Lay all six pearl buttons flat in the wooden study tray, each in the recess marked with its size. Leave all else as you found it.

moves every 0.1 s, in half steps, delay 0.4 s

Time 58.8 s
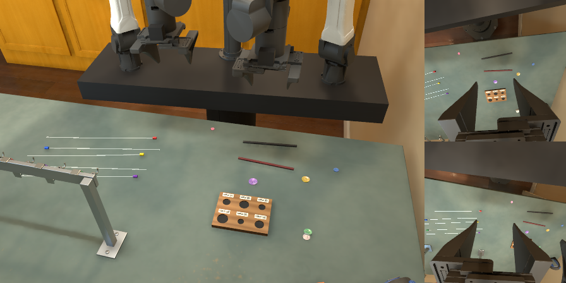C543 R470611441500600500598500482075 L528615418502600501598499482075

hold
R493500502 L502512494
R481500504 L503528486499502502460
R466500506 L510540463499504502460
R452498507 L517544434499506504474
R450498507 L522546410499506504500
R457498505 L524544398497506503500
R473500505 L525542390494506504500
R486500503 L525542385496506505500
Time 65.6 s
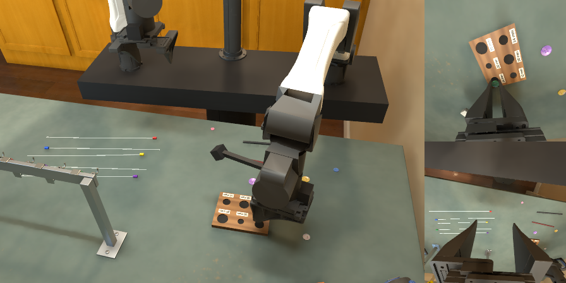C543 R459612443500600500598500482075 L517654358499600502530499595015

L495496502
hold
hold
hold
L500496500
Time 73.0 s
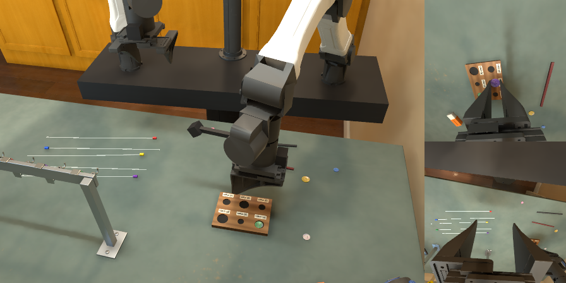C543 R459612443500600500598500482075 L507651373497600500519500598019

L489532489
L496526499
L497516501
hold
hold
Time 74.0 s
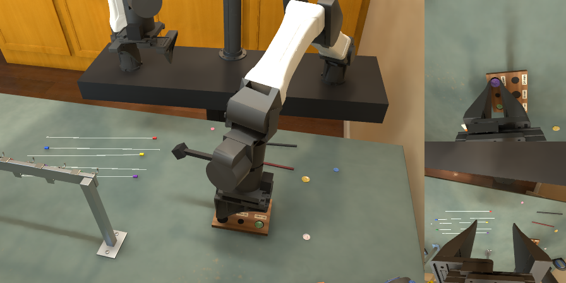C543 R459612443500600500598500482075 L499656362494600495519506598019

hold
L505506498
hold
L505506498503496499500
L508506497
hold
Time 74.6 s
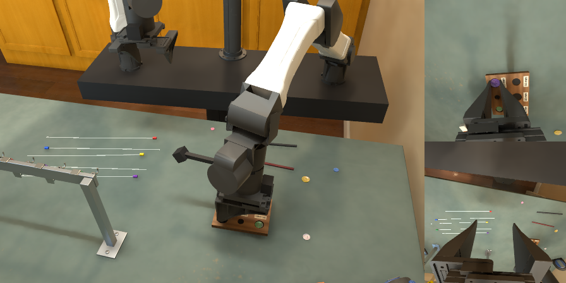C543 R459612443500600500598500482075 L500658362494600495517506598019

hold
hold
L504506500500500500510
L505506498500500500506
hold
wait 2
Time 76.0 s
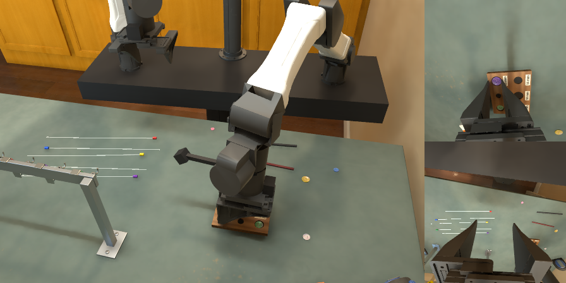C543 R459612443500600500598500482075 L501657362494600495516505599025

L561492536505492498500
L565494538505492498500
L572494542505490498500
L576496546505488498500
L581494550507486498500
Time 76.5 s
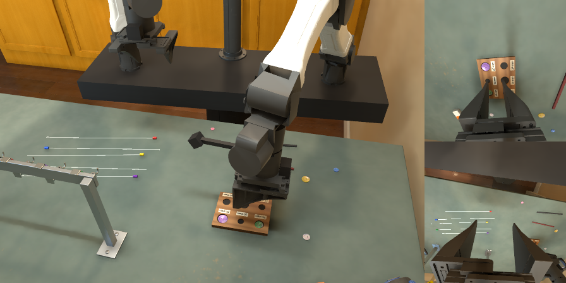C543 R459612443500600500598500482075 L511651368496600497512504599029

L584496554507486498500
L587496557507484498500
L586500556509482499500
L569510548507484498500
L552522537506488500500
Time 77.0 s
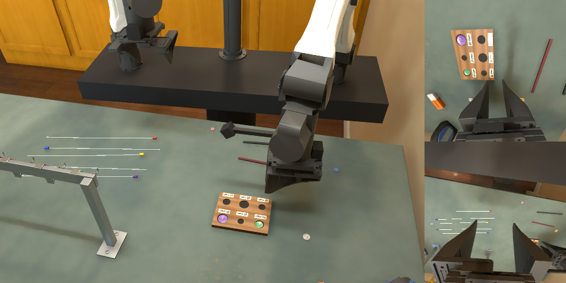C543 R459612443500600500598500482075 L529651378498600501503499600029

L533532525504492500500
L518534513504494500500
L507522505
hold
hold
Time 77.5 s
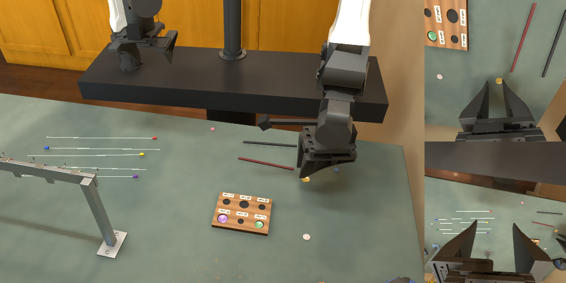C543 R459612443500600500598500482075 L545654389499600507490493599029

hold
L505516504
L507526505
L505530504
L503524503502498501500
L502516501
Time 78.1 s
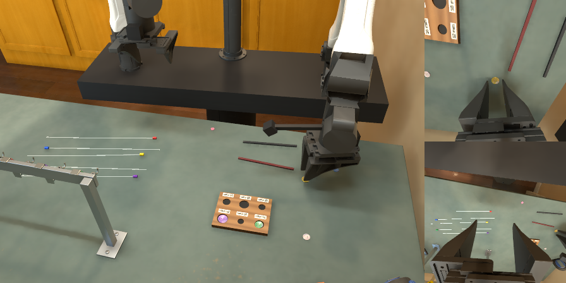C543 R459612443500600500598500482075 L547657389499600507489493599029

hold
hold
L501514503503500499486
hold
hold
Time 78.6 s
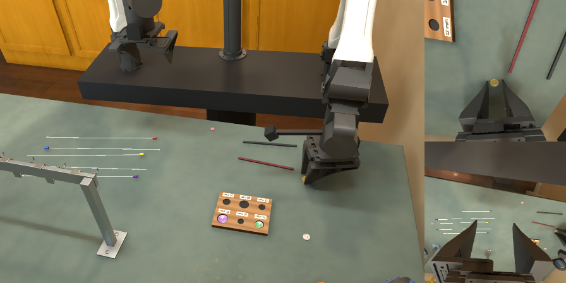C543 R459612443500600500598500482075 L547661390499600508488492599028

L506514502503498499495
L503514503
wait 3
L498488499500500500500
L490462494498502499500
L472448483498506499500
L449448472498514499500
L431462463498518499500
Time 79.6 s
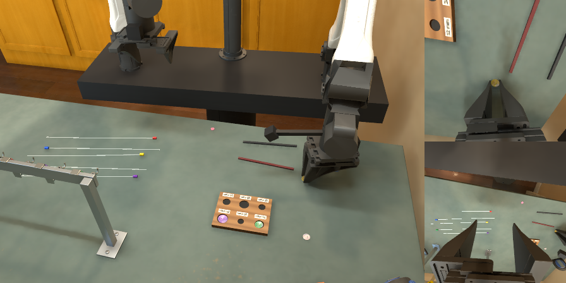C543 R459612443500600500598500482075 L547660390499600508488492599017

L423482460500518500500
L424500463502516501500
L430506465503514499500
L434504466501514498500
L434500466500512500500
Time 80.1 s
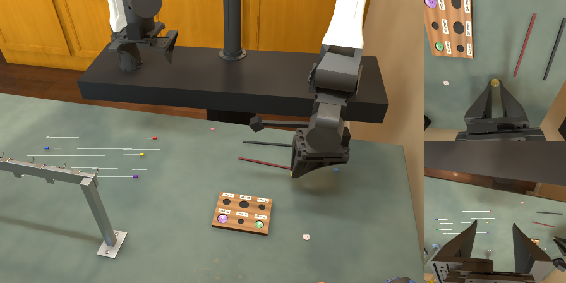C543 R459612443500600500598500482075 L535651383500600507499493600017

L439500470500510500500
L443506470500510500500
L452516473500508500500
L461526479501506498500
L475532488501504498500
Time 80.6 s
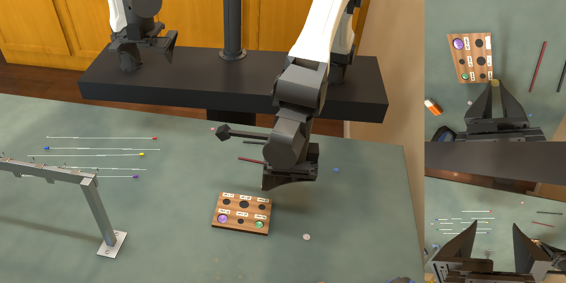C543 R459612443500600500598500482075 L520651375501600508509492599017

L486534497
L495524502
hold
hold
hold
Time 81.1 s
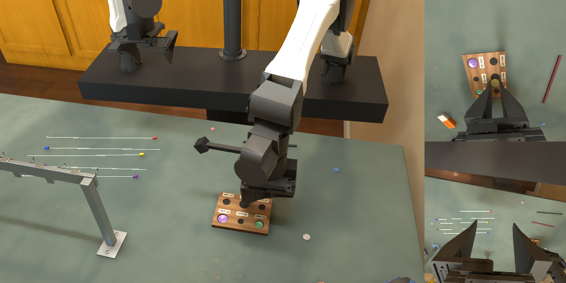C543 R459612443500600500598500482075 L512656371501600508513492599017

L499510504
L498514506
L498514506
L500514504
L501512503
hold
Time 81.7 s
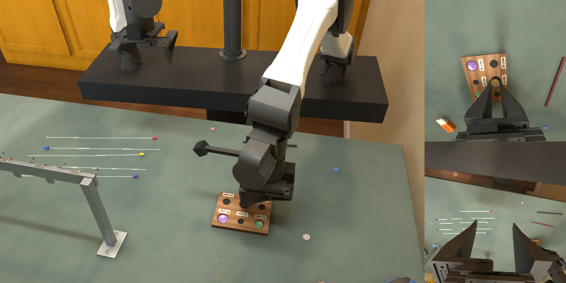C543 R459612443500600500598500482075 L512657371501600507514493599017

hold
hold
L499508502503500499510
L499508502503500499506
L497506503501502498500
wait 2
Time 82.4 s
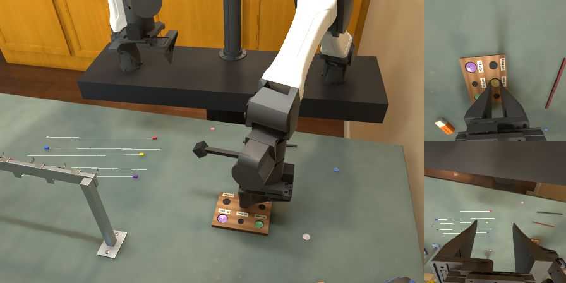C543 R459612443500600500598500482075 L512658371501600507513493599017

hold
L506484496500498500500
L516464485499496502503
L538458474500492500500
L563464458500484500500
L582474443497478501500
